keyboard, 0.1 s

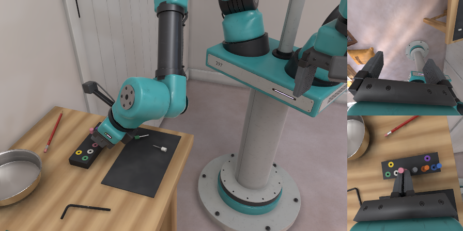R -179 489 538, -61 76 20, 31 0 95, 2. L 236 245 351, 0 100 0, -67 0 74, 94. Camera 538, 0 61 79, 100 0 0

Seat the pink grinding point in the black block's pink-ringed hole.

R> f4 k1 z2
